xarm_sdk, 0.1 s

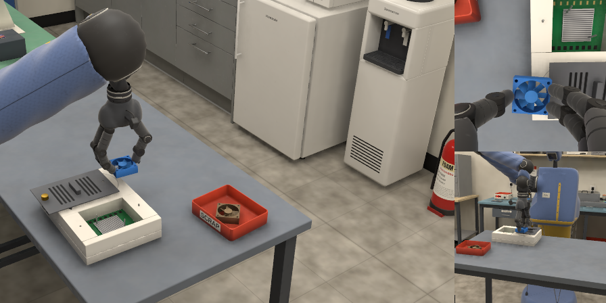R 731 -100 122, 1 0 -100, -99 12 -1, 51, tips 0 -37 176, 15 37 178, -15 37 178. Camera 14 -1387 1020, 55 66 -51, 79 -62 5
arm.set_servo_cartesian([731.2, -99.5, 122.2, -179.6, 0.0, -97.0])
arm.set_gripper_position(285)
arm.move_thumb(0.0, -36.9, 176.4)
arm.move_index(15.2, 36.8, 178.4)
arm.move_middle(-15.2, 36.5, 178.1)

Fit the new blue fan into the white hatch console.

arm.set_servo_cartesian([694.9, -141.7, 122.1, -180.1, -0.2, -95.5])
arm.set_gripper_position(203)
arm.move_thumb(0.0, -26.7, 174.1)
arm.move_index(15.2, 28.3, 177.0)
arm.move_middle(-15.2, 29.5, 176.9)
